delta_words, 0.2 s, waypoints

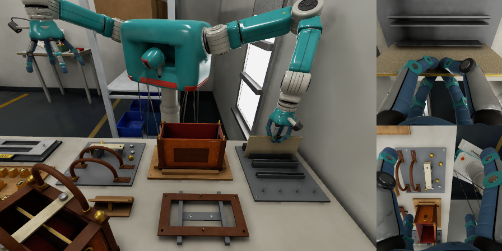R -420 145 586, 0 100 -1, 71 0 71, 126, tips 0 -73 123, 72 0 123, 0 72 123, -72 0 123. L 339 381 535, 1 100 0, -70 1 -71, 9, tips 0 11 124, 11 0 124, 0 -11 124, -11 0 124. Base. Camera 1306, 1 53 85, 100 -3 0

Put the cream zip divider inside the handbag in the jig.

Rt500500500i500500500m500500500r500500500 L right 0 close 9t500481487i473500479m500529479r526500480 B500500500
